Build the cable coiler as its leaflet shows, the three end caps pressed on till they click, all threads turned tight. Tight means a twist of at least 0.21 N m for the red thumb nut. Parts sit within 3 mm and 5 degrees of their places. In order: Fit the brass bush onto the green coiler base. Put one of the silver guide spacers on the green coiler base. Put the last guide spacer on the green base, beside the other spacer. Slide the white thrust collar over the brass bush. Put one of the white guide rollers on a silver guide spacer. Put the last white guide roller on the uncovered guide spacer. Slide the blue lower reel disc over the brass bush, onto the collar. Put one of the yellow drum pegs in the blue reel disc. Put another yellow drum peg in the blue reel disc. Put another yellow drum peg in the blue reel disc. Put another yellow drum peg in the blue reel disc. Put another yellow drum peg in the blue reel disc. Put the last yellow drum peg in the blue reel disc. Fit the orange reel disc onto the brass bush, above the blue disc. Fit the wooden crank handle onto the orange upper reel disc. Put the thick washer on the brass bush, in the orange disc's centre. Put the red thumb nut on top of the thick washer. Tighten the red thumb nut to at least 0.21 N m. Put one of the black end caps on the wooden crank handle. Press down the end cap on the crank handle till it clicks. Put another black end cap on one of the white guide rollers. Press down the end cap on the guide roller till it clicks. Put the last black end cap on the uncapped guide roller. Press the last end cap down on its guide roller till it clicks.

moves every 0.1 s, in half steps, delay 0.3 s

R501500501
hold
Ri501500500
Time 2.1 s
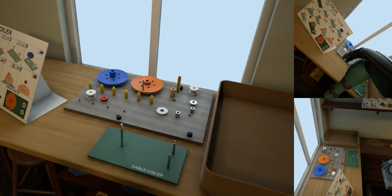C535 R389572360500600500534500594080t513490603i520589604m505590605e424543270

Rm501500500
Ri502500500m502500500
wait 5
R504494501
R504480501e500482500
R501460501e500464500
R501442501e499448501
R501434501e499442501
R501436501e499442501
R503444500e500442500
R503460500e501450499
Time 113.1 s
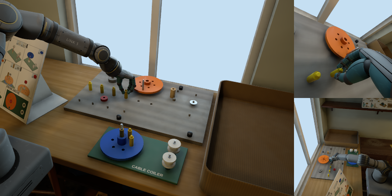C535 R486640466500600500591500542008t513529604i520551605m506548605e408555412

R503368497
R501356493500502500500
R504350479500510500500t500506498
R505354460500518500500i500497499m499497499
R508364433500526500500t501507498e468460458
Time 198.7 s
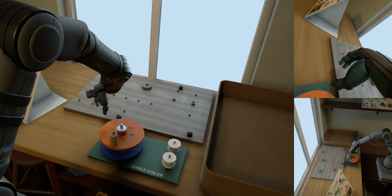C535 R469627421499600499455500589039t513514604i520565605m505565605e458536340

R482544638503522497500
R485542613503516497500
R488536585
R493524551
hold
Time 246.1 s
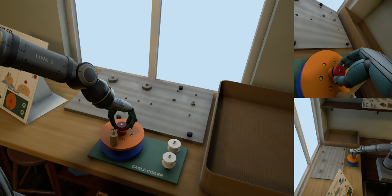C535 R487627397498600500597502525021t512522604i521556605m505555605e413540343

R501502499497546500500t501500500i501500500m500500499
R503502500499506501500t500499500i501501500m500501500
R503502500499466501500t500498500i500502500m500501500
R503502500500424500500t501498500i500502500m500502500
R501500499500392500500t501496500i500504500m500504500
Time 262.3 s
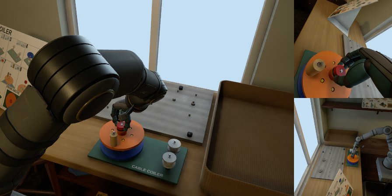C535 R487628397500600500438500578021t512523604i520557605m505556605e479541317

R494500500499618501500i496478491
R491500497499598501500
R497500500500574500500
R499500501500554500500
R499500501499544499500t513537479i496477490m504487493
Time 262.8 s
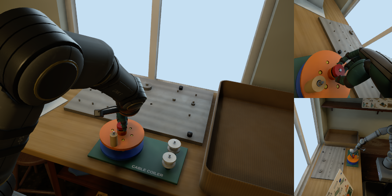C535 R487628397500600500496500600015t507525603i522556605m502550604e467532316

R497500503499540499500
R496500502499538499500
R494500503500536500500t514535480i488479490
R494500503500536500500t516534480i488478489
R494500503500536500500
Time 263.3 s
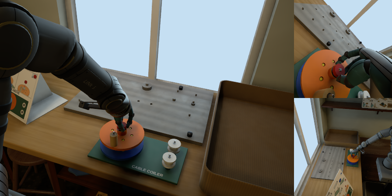C535 R488628397500600500537501593010t506528602i529553604m501548603e454528321

R496500504499534499500
R497500506499534499500t516535480i493474488
R497500506499534499500e437510534
R499500507499534499500
R499500507499538499500t514536479i494472487m503489494
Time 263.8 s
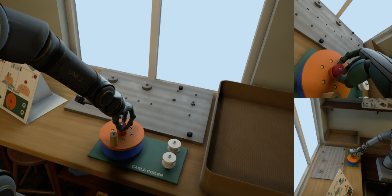C535 R487628396499600500558500581012t507527603i523557605m501548603e442527327

R499500507499546499500
R497500509499556499500
R499500510500564497500m503492496e402550553
R499498510500572497500
R499498510500576497500
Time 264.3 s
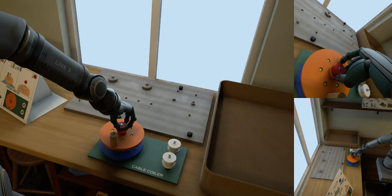C535 R487628396499600500576501565013t511526603i521558605m502546602e431529333

R499498513500578497500m501493496
R496498516500578497500t506536479i499479493m499489493
R497498514500568497500
R497500514500548497500
R499498513t514532482i497480492m502493496
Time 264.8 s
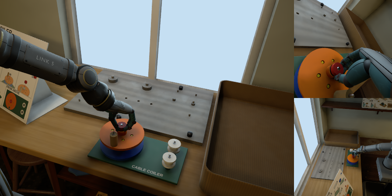C535 R487628395499600500597501523012t511526603i518556605m505547603e413540343

Rt517533481i495475490m502491497
hold
Rt517532481i493474489m500488495
Rt518533480i493474489m500489494
Rt512522490i495484494m500494496
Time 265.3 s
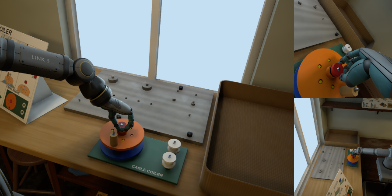C535 R487628395500600500600500492003t504534601i523555605m504543601e407548349

Rt502504499i500497499m500499499
Rt500500499i502501500m500501500
Rt501499500i501502500m500502500
Rt501499500i501502500m500502500
Rt502498500i500502500m500503500
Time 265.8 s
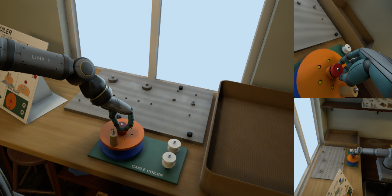C535 R487628396500600500600500491003t503532602i523555606m503542602e407548349

Rt505491501i499507499m500511501
Rt509482503i498510500m500521503
Rt511481502i497508500m501524503
Rt511484501i498502500m504521502
Rt503497501i498498500m502505501
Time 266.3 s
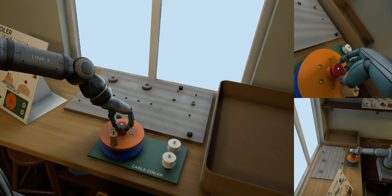C535 R486628396500600500600500491012t503528601i524559605m503546601e407548349

Rt499503501m501497501
Rm500494500
Rm500496500
hold
hold
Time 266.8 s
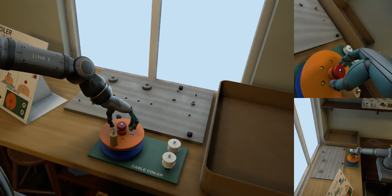C535 R487628397500600500600500492042t514511604i520565605m506568605e407549349

R503500500500478500500t500501500i500499500m500499500
R503500500501452501500t500504500i500498500m500498500
R503500500500422503500t500501500i500499500m500499500
R501500499500400503500
R501500499500394500500
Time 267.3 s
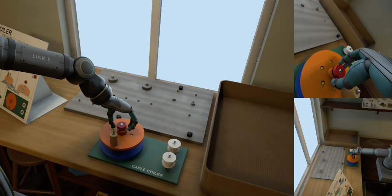C535 R487628397500600500600500497037t513515605i520564605m506564605e407548349

R501500499501398501500
R500500500503410500500
R500496503503428500500
R500492503503444500500
R500492503503458500500
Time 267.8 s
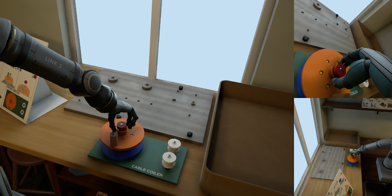C535 R487629397499600499582502557035t513515605i520563605m506563605e423533338

R501494501503462500500
R501494501503466500500
R501496501501466501500
R501496501501464501500t500504500i500496500m500497500e557502466
R501496501501460501500t500505500i500495500m500495500
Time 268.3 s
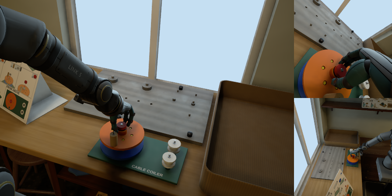C535 R487629397500600499557501582035t513515605i520563605m506563605e442527328

R500496503501454501500t500505500i500494500m500495500
R500494503503460500500t500505500i500499500m500495500
Rt500505500i500501500m500501500
Rt500505500m500501500
Rt501511497i499492498m500494498
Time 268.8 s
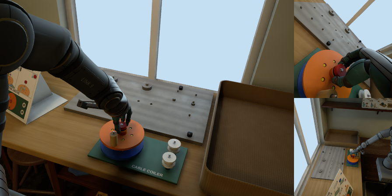C535 R487628397500600499534501594027t513520605i520559606m505559605e454528321

Rt503527489i498484495m499485494
Rt505537480i497479493m499480491
Rt503531486i498484496m499485494
Rt502531485i498484495m500485494
Rt503536481i498481493m499482492
R503500500499512501500t503538478i497480492m499480491
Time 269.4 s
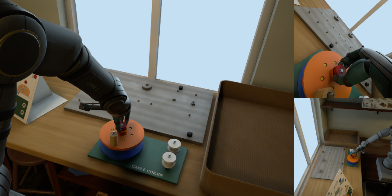C535 R486628397500600500526500596020t514524604i520557605m505557605e458528319

R503502500497526500500
R503502500497538500500
R506500500499542499500
R507500498500542500500
R507500498500540500500
R508500497500538500500
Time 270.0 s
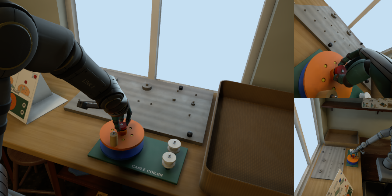C535 R486628397499600499536501593019t513525604i519556605m501557605e454528321

R508500497500540500500
R508500497499544499500
R508500497499550499500e416516544
R508498497500542497500m503479490e427516535
R510498496500530497500
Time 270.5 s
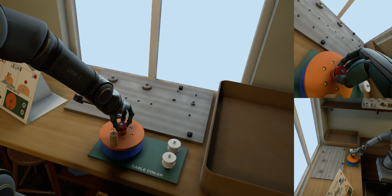C535 R486628398499600500558501582019t510524604i519555605m501557605e442527327

R508498494
hold
hold
hold
Rt510537480i497484494m500479490
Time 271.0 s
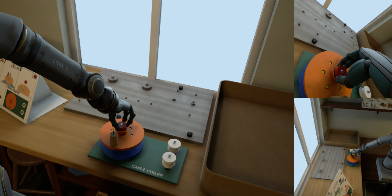C535 R486628398500600500575500566019t508524604i520554604m504558605e430530333

Rt505519494i499492498m500490497
Rt500499500i501500500m500499500
Ri500501500m500501500
Rt500499500i499502500m500501500
Rt500499500i499502500m500502500
Rt500498500i499502500m500503500
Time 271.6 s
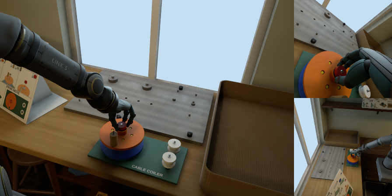C535 R486628398500600500575500566022t508522604i521555605m504559606e430530334

Rt502491500i499507500m500507500
Rt503492500i499509500m501504500
Rt503495500i500507500
Rt502499500i500501500
Rt502501500i500498500
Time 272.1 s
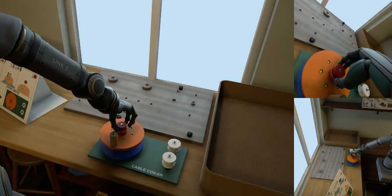C535 R487628397500600500576500565034t509516604i520562605m504564606e430530334

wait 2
Rt500503500i500497500m500496499
Rt500504500i500495500m500494499
Rt500504500m500495500
Rt500504500i500495500m500496500
Ri500496500m500496500
Rt500503500i500498500m500495500
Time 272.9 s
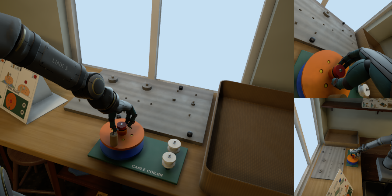C535 R487628397500600500576500565033t512516604i520562605m505562605e430530334

Rt500503500i500501500m501500500
Rt500504500m500501500
Rt500499500i500499500m500499500
Rt501515496i499490498m499489497
R501500501t503529488i498483495m499482493
Rt504534484i498481493m499482491
R500500500500504500500t503529488i498484495m500486494
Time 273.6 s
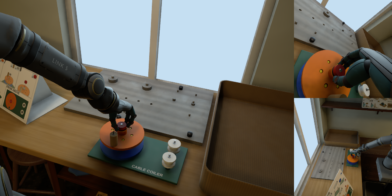C535 R487628397500600500576500565025t513521604i520560605m505558606e430530334

R500500500500524500500
R500500500500546500500
R499500501500562500500t503530487i498483495m500485494
R501500501500562500500t505533484i498482494m499483492
R500500500500546500500t508537481i497480493m499480490
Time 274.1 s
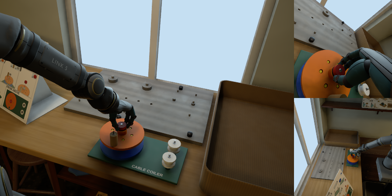C535 R487628397500600500578500563020t513523604i520557605m505555605e428530334

Rt511538479i497480492m499479489
hold
hold
hold
Rt514537480
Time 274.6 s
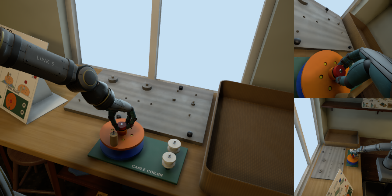C535 R487628397500600500594500534018t507524603i521555605m506556605e415538342

Rt507519494i497491497m499489496
Rt500499500i500501500m500500501
Rm500501500
Rt500499500i500501500m500502500
Rt500498500i500501500m500502499
Rt500497500i500503500m500503500
Rt503491500i500509500m500508499
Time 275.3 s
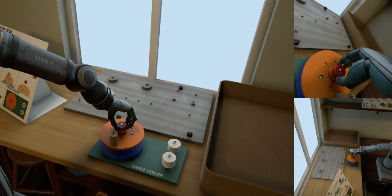C535 R487628397500600500595500532021t506523603i523557605m506557606e414539342

Rt505493501i498508500m500506500
Rt505495501i498504500m499503500
Ri498500500
Rt502500500
Ri499499500
hold
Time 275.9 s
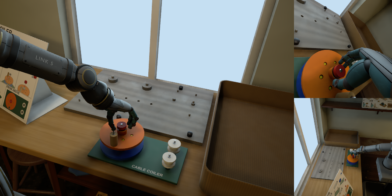C535 R486628397500600500595500532038t510515604i522565605m506565606e414539342

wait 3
R503500500
hold
hold
R503500500
hold
hold
R503502500500460500500t501501500m500499499
R501502499499424501500t501502500i500497500m500496499
R501500499501416501500t500504500i500495500m500495500
R503496500503430500500t500504500i500495500
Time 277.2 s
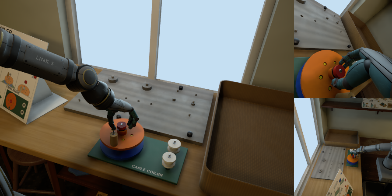C535 R487628397500600500595500533037t512515604i520564605m505564606e414539342

R500494503503446500500t500504500i500495500m500496500
R500494503503456500500t500504500i500495500m500495500
R501496501501460501500i499500500m500495500
R501494501503464500500t500503500i500501500m501500500
R501492501503474500500t500503499i499496499m500498499
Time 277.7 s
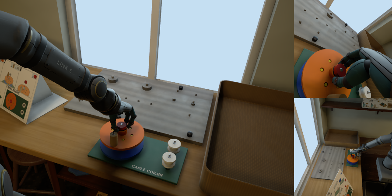C535 R487629397499600499570501571027t513519604i520559606m505558605e433529333

Rt500511497i499491498m500494497
Rt501519494i499487497m499490496
R500498500500502500500t501518495i499489497
R500500500499512501500t501515496i499491498m500493498
R499500499499524501500t501517495m500492497
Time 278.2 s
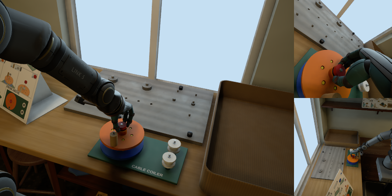C535 R487628397500600500555500583023t513521604i520558605m505556605e445527326

R500500500499532501500t501519494i499490497m500491497
R501498499499540499500t501517495i499491497m500492497
R501498499499556499500t502518494i498490497m500490496
R501496499500572497500t503519494i498490497m499489496
R503494500500580497500t505518494i498489497
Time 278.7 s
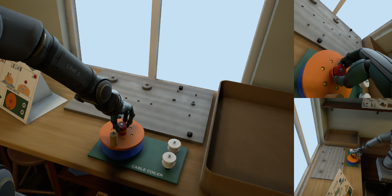C535 R487628397499600500564501577022t512522604i521557605m505557605e440527329

R501492501501580496500
R501494501501572496500
R500496503501560496500
R500496503501540499500t509518495i497489497m500493497e450544529
hold
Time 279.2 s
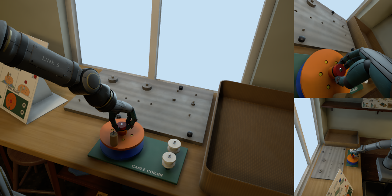C535 R487628397499600499592501540019t509524603i521556605m505554604e420535339

Rt513518495
hold
hold
Rt514518494
Rt511513497i498492498m500494498
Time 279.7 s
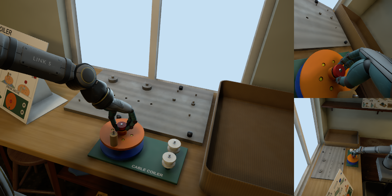C535 R487628397500600500598500519018t506524603i521556605m505554605e410543345

Rt503504499i499498499m500498499
Rt500499500i500501500m500501500
Rt500499500i500501500m500501500
Rt500498500i500502500m500502500
Rt501498500i500502500m500502500
Rt502494500i500505500m500506500
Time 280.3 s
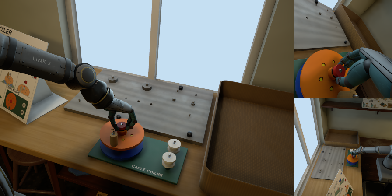C535 R487628397500600500598500519020t506523603i521557605m505555605e410543345

Rt504494501
Rt505496501i499503500
hold
R501500501500496500500t503500500
R501500501500484500500
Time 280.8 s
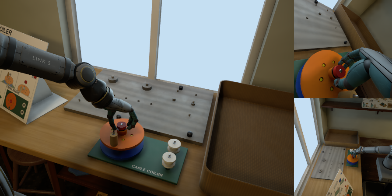C535 R487628397500600500598500519033t509517604i521562605m505562605e410543345

R500500503500468500500
R500500503500456500500
R501500501500452500500t501503500i500496500m501497500
R503498500500450500500t501504500i500495500m501495500
R500498500500452500500t500504500i500495500
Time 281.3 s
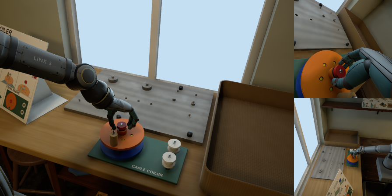C535 R487628398500600500596500528034t512516604i520563605m505563605e411541344

R500498500500466500500t500504500i500494500m500495500
R501498501501480501500i500494500m500495500
Rt500499500i500499500m500499500
R500500500501500501500t501513497i499493498m499494498
R500500500500516500500t502526491i498487495m499489495
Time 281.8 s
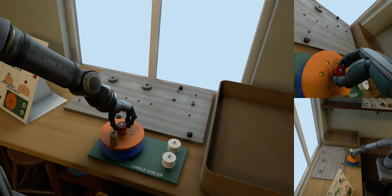C535 R487628398500600500584500555025t513520604i520557606m506557606e422533338

R500500500500532500500t503533486i497483494m499485493
R500500500500544500500
R501498501500550500500t505532486i498481493m500485493
R503498500500552500500m500484493
R503498500499552499500
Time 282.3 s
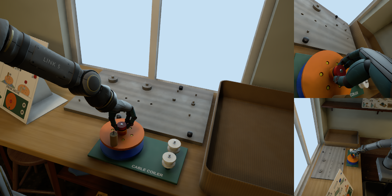C535 R487628398500600500587500549020t511523604i520556605m505555605e422533338

R500498500499552499500
R500498500499552499500t511532486i495484494
R501500499500550500500
R501500499500546500500t515532485m497482492
R501500496500532500500
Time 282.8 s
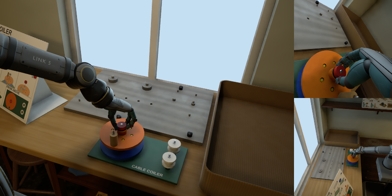C535 R487628398500600500599500517018t506523603i523553605m507556605e410543345

Rt518532485
R501498499
hold
Rt520532485i495484493
hold
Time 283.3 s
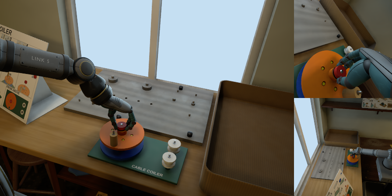C535 R487628398500600500600500494017t504524603i522553605m504556605e406550350

Rt515524492i497488496m500488495
Rt504508499i500495499m500496499
Rt499500500i501499500m500501500
Rt499499500i501501500m500502500
Rt500499500i500501500m500502500
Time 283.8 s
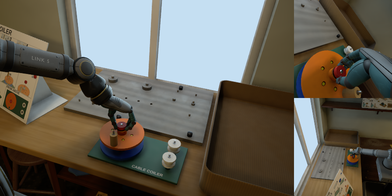C535 R487628398500600500600500494019t505523603i521554605m504555605e405551350

Rt501498500i500502500m500502500
Rt503494500i500506500m500506500
Rt506492500i500510499m500507499
Rt507494501i499508500m501504500
Ri498504500
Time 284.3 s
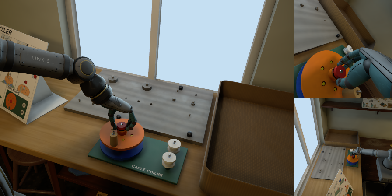C535 R487628398500600500600500493024t504521603i522557606m504559606e405551350

Rt503500501i498500500
Rt502501500i499499500
hold
Rt501500500
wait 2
R501482499
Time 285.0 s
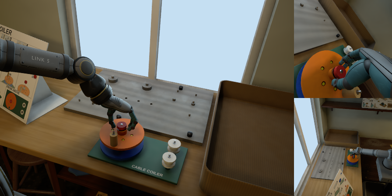C535 R487628398500600500600500493037t512515604i520564605m505564606e405551350

R501468501
R502462510500498500500
R499472521500494500500t501503500i500497500m500497500
R496486533500484500500i500498500m500498499
R495500540500472500500t501515497i499493499m500493498
R495508548500462500500t500503500i500497500m500497500
R495516551501454501500t501511498i500494499m500494499
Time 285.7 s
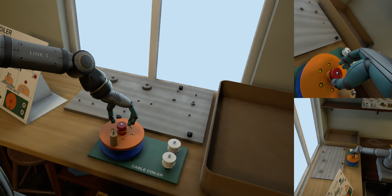C535 R487623399500600500600500494036t512515604i520564605m505563606e406549349

R495518554501452501500t500496501i501500500m500501501
R495520554501450501500
R494522552500450500500i500502501
R495524551501448501500
R494524550501448501500
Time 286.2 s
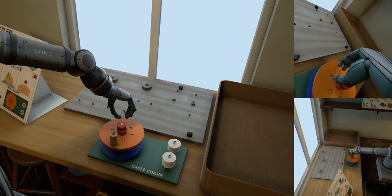C535 R485625408500600500598500518019t513525603i520557605m505557604e410547349

R494524550501448501500
R494524550501450501500
R494524547501450501500
R494524544501450501500
R494526541501450501500
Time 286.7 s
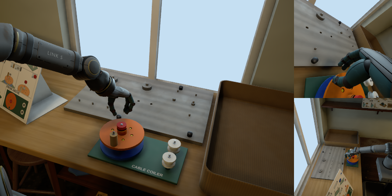C535 R484630418500600499587501550027t513520604i520559606m505559605e419544351

R492526540503450500500
R494526538503454500500
R495528534503464500500
R495528528501474501500
R496522518
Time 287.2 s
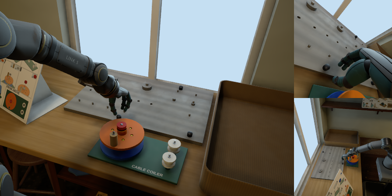C535 R483634426500600499568501574027t513520604i520559606m505559605e433542352

hold
hold
hold
hold
R499514501
